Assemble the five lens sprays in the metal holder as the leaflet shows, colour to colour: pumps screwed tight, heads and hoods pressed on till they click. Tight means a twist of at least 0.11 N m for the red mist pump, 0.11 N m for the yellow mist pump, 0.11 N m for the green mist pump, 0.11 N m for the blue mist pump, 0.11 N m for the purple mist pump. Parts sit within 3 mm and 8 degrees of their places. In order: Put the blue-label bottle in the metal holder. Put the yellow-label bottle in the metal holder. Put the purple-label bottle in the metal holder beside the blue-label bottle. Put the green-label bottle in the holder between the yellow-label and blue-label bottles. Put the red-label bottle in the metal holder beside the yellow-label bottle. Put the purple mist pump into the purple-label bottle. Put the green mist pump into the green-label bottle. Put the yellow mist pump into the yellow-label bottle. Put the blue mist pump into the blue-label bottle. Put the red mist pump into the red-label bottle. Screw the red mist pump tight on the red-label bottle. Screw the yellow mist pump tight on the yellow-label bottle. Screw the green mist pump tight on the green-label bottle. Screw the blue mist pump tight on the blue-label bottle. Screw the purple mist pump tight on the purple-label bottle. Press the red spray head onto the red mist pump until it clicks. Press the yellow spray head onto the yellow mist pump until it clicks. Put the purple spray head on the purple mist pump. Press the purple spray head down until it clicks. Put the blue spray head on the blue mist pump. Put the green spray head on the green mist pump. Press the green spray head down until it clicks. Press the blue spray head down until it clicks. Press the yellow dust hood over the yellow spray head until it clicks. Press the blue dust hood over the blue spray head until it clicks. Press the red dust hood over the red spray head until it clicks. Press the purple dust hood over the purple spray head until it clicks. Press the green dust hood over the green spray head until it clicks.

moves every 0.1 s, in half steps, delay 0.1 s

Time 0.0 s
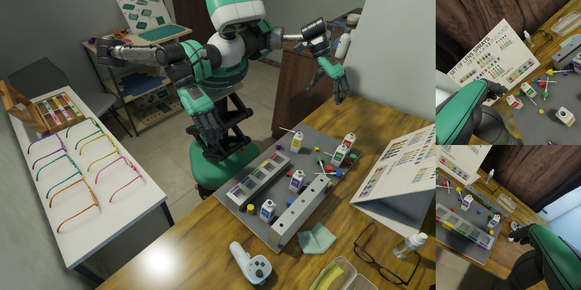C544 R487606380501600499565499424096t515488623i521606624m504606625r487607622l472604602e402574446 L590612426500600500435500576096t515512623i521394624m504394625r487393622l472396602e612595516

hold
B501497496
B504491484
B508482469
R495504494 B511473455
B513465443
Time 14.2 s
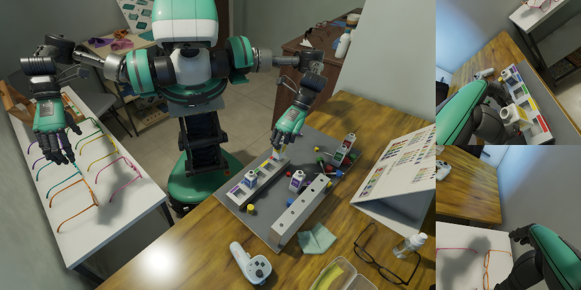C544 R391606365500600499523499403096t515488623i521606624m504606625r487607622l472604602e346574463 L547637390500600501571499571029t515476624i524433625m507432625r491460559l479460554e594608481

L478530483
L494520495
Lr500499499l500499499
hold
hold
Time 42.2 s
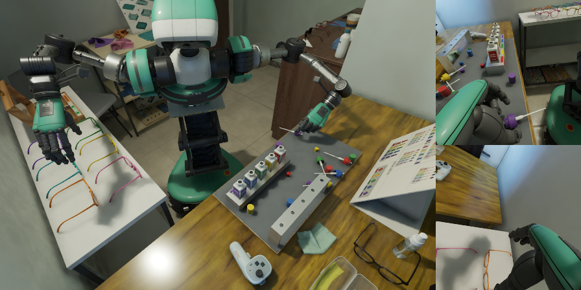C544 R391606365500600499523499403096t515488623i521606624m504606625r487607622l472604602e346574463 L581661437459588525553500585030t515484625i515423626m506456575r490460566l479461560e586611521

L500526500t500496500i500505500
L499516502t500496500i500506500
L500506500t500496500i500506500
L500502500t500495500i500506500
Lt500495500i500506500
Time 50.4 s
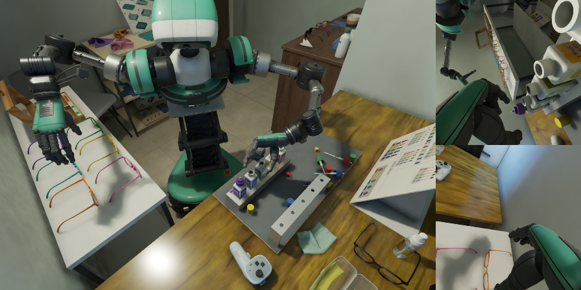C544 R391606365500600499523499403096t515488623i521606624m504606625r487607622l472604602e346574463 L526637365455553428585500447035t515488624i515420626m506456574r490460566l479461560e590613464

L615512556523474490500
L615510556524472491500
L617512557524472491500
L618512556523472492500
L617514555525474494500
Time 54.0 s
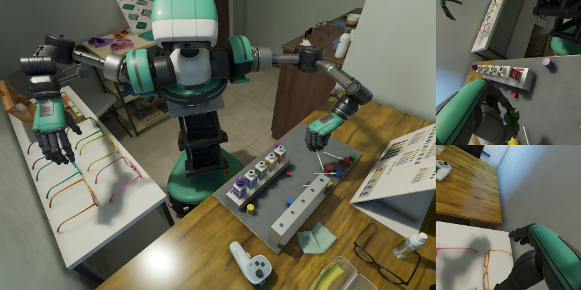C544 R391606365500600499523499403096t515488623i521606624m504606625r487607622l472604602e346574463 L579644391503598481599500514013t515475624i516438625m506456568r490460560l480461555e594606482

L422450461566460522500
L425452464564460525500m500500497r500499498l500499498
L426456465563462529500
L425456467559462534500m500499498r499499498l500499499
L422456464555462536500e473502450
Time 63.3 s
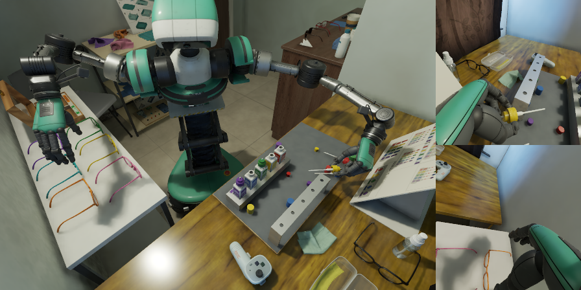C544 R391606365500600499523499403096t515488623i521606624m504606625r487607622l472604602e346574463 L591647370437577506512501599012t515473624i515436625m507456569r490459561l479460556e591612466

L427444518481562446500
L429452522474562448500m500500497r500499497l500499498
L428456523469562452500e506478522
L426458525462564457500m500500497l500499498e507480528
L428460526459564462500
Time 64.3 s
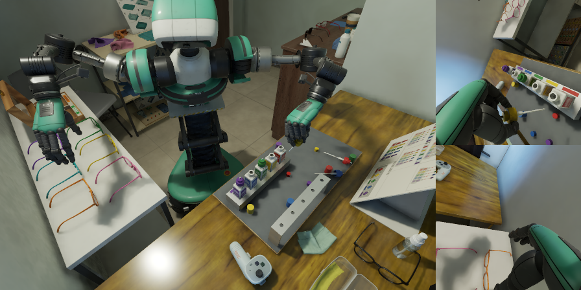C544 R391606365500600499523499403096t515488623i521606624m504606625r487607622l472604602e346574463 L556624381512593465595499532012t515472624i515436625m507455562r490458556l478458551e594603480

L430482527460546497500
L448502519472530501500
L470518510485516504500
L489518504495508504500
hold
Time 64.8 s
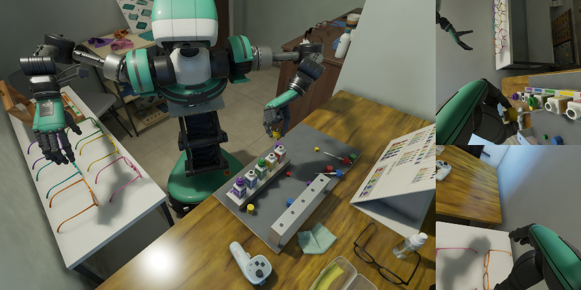C544 R391606365500600499523499403096t515488623i521606624m504606625r487607622l472604602e346574463 L541621386499576435600499498012t515472624i515436625m507455562r490458556l478458551e594603489

hold
hold
L500506497
L501516496500500503500
L500534497
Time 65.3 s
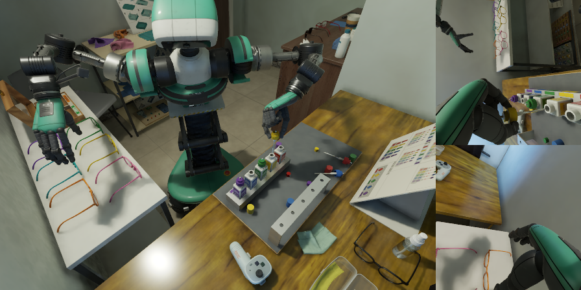C544 R391606365500600499523499403096t515488623i521606624m504606625r487607622l472604602e346574463 L541623386498576435600500497012t515472624i515436625m507455562r490458556l478458551e594603489

L500550500499500502500
L499564502
L502568501
L502560501
L500544500
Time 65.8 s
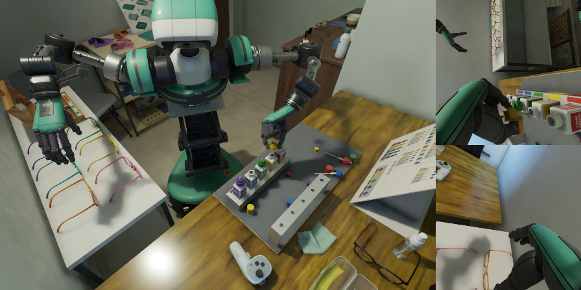C544 R391606365500600499523499403096t515488623i521606624m504606625r487607622l472604602e346574463 L541636386496576435600502496012t515472624i515436625m507455562r490458556l478458551e594605491

L499522502
L499506502
hold
L500500500
hold
L500502500
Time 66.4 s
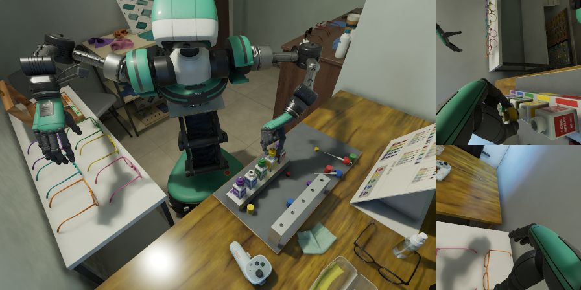C544 R391606365500600499523499403096t515488623i521606624m504606625r487607622l472604602e346574463 L541642386497576435600502497012t515472624i515436625m507455562r490458556l478458551e594605492

L500502500501500498500
L499504502
L500506500
L500508500
L500508500
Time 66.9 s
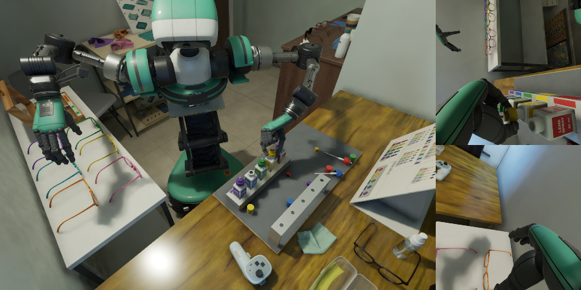C544 R391606365500600499523499403096t515488623i521606624m504606625r487607622l472604602e346574463 L541643386497576435600501497012t515472624i515436625m507455562r490458556l478458551e594606492

L499508502
L499508502
hold
hold
hold
L500486500
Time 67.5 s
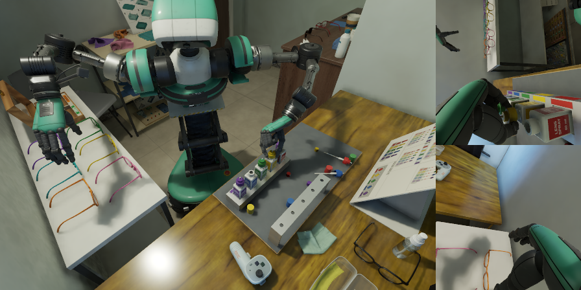C544 R391606365500600499523499403096t515488623i521606624m504606625r487607622l472604602e346574463 L541645386497576435600501497012t515472624i515436625m507455562r490458556l478458551e594606492

L500472500
L500476500
hold
hold
hold
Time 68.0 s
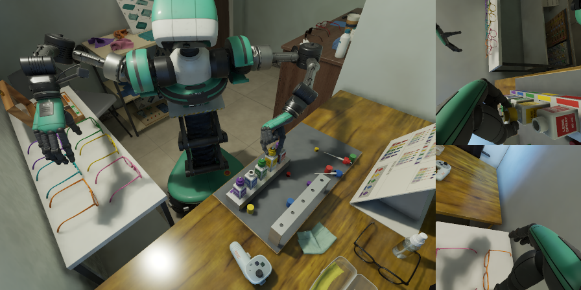C544 R391606365500600499523499403096t515488623i521606624m504606625r487607622l472604602e346574463 L541641386497576435600501496012t515472624i515436625m507455562r490458556l478458551e594605492

L501504498486500512500
L501508498473500522500
L503508500480498517500
L503506500494498505500t503487497r500499499
hold
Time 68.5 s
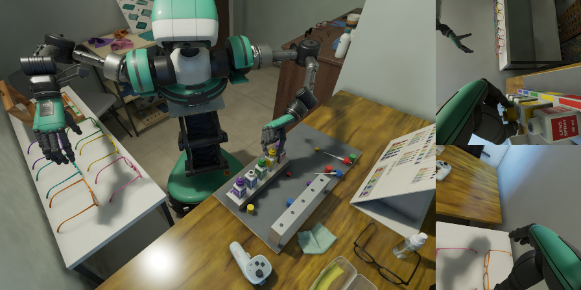C544 R391606365500600499523499403096t515488623i521606624m504606625r487607622l472604602e346574463 L541642385490567426599511497012t514472624i515436625m507455562r490458556l478458551e594604497

L499504502
L499502504499500502500
L500502507496500502500
L499502504494500501500
L500502503492500501500
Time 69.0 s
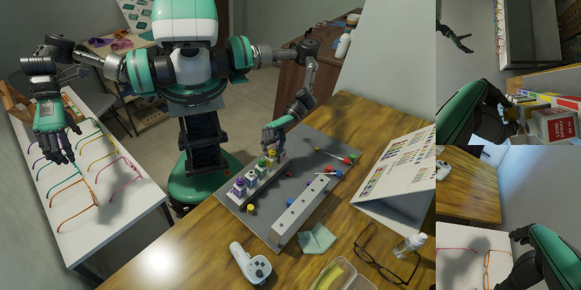C544 R391606365500600499523499403096t515488623i521606624m504606625r487607622l472604602e346574463 L541643386490566426599511497012t514472624i515436625m507455562r490457556l478458551e593604498

L499504502489500502500
L498504499487500500500
L500506500490500500500
L500506500493500500500
L500504500
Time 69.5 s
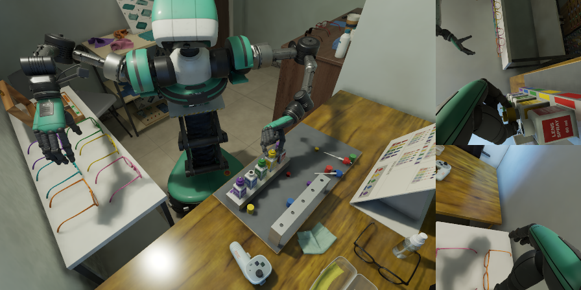C544 R391606365500600499523499403096t515488623i521606624m504606625r487607622l472604602e346574463 L541644386490559420599511496012t514472624i515436625m507455562r490457556l478458551e593603500

hold
hold
L497492498508500499500
L496486495515500496500
L498490493514500498500
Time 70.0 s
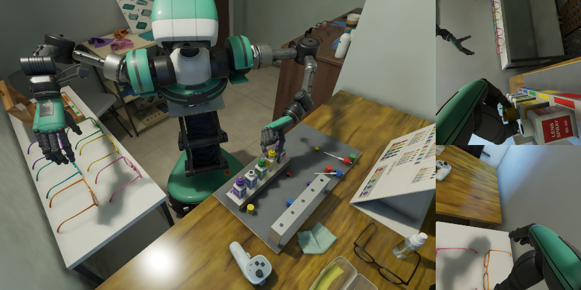C544 R391606365500600499523499403096t515488623i521606624m504606625r487607622l472604602e346574463 L541644385491561421599510496012t514473624i515436625m507455562r490457556l478458551e593603500

L500498497508500499500
hold
L500502503
L499502504497500500500t504486497
L498502506496500502500
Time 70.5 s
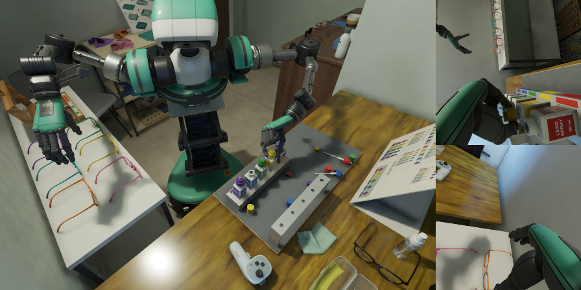C544 R391606365500600499523499403096t515488623i521606624m504606625r487607622l472604602e346574463 L541644385492565425600509496012t515473624i515436625m507455562r490457556l478458551e593604497

L499502504494500501500
L500502503492500501500
L500504500489500502500
L498506499486500502500
L498508499489500502500
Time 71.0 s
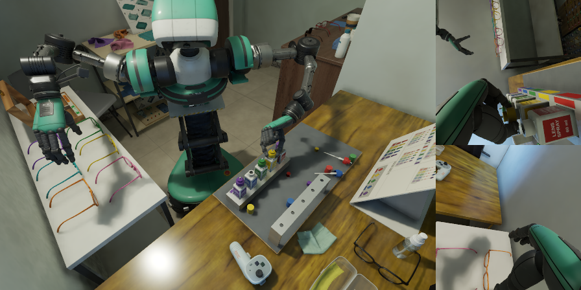C544 R391606365500600499523499403096t515488623i521606624m504606625r487607622l472604602e346574463 L541644386491560420599509496012t515472624i515436625m507455562r490457556l478458551e593603500

L500506500493500500500
L500504500
hold
hold
Lt502490498i501510498
Lt501497499i500503499
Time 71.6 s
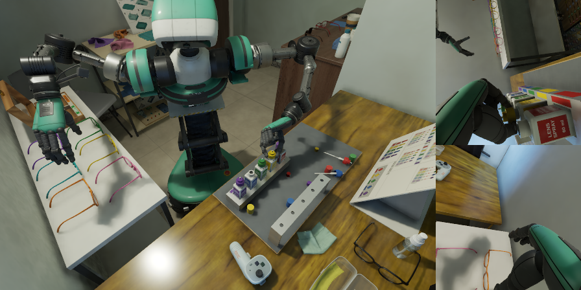C544 R391606365500600499523499403096t515488623i521606624m504606625r487607622l472604602e346574463 L541645386491556417600509496012t515472624i515436626m507455562r490457556l478458551e593603500

Lt500501500i500499500
Lt500501500
Lt500502500i500499500
L500498500t501502500i500498500
Lt501505500i500494500m500500502r500501501l500501501
Lt500510500i500489500m500502506r500501502l500500503
Lt500511500i500488500m500502507r500502506l500501503
Lm500501507r500501504l501502506
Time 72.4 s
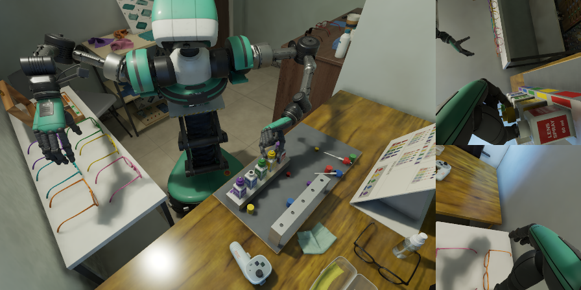C544 R391606365500600499523499403096t515488623i521606624m504606625r487607622l472604602e346574463 L541645385491556418599509496023t515479624i515428626m507455565r490458557l478459552e593603500

Li500496500m500500506
Lr500502503l500500503
Lr500502503l500500502
Lr500501503
Ll501500501
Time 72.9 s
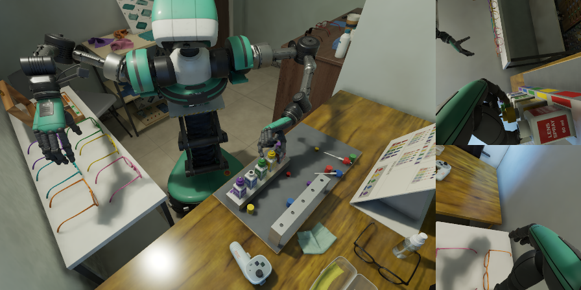C544 R391606365500600499523499403096t515488623i521606624m504606625r487607622l472604602e346574463 L541645385491556418599509496034t515487624i515420626m507457573r490461564l478461559e593603500

Lm499500501r500499501l501500501
L500494500r500499501
L500468500501498498500r500499501
L507438498506494499500
L538428493523480500500r500500501
L572436491540464500500
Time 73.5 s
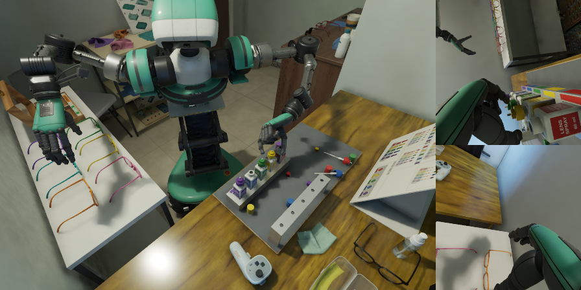C544 R391606365500600499523499403096t515488623i521606624m504606625r487607622l472604602e346574463 L541639385493557418600509497035t515487624i515420626m506457574r490460566l479461560e593602501

L595454486554450505500
L605472483560444513500
L606486482563440519500
L604492481562438527500e507516428
L603496482559436534500e502510427
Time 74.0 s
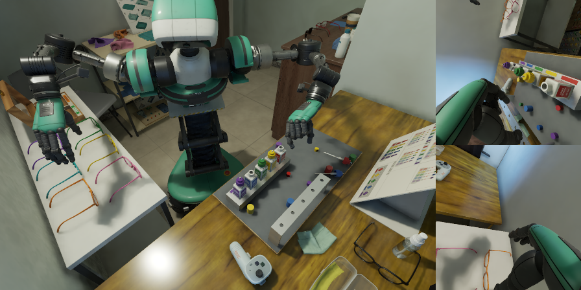C544 R391606365500600499523499403096t515488623i521606624m504606625r487607622l472604602e346574463 L565630383514588455591507542035t515487624i515420626m506457574r490460566l479461560e594604493

L603496482556436539500e498506429
L601508485553438547500e495504436
L595520486545438553500e494504441
L586546489537438558500e494514458
L574572491530438560500
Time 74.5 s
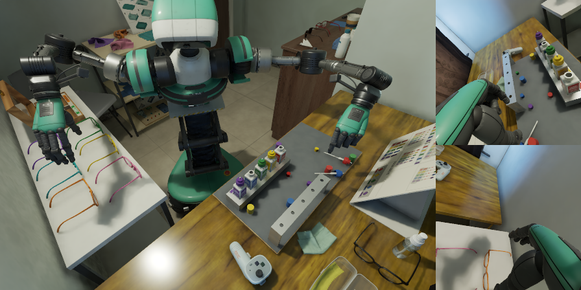C544 R391606365500600499523499403096t515488623i521606624m504606625r487607622l472604602e346574463 L591631381485599505551504586035t515487624i515420626m506457574r490460566l479461560e593606476

L561594495521444556500
L547604500513452550500
L532592501506468535500
L517570500502482517500
L506540499501492506500
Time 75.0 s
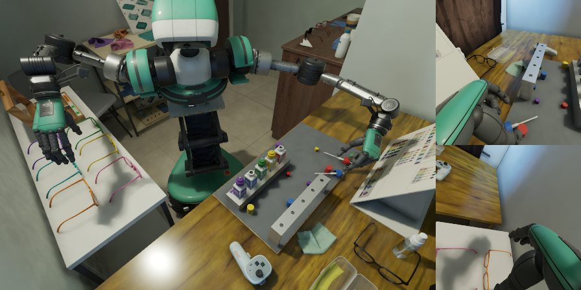C544 R391606365500600499523499403096t515488623i521606624m504606625r487607622l472604602e346574463 L604652380439579505508500600035t515487624i515420626m506457574r490460566l479461560e592614471

L500516500
L499502502
hold
Lt500499500i500501500
L500512500t500495500i500505500
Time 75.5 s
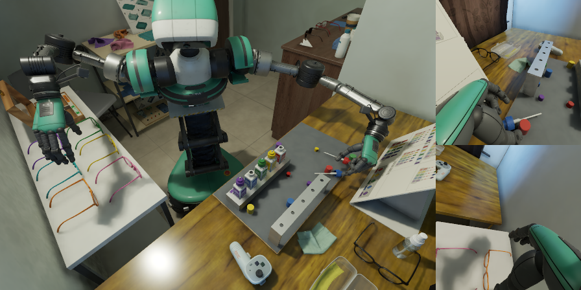C544 R391606365500600499523499403096t515488623i521606624m504606625r487607622l472604602e346574463 L604658379437578503505500600035t515487624i515420626m506457574r490460566l479461560e592616471

L502528501499500502500
L502538501t500495500i500505500
L503538500t500496500i500506500
L500532500t500496500i500506500
L500522500t500496500i500506500
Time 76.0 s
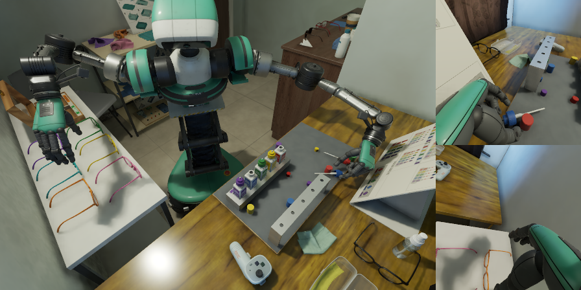C544 R391606365500600499523499403096t515488623i521606624m504606625r487607622l472604602e346574463 L605664379437577502505501600026t515482624i515426626m506457574r490460566l479461560e591618470

L499510502t500496500i500506500
Lt500496500i500506500
Lt500496500i500506500
Lt500496500i500506500
Lt500495500i500507500
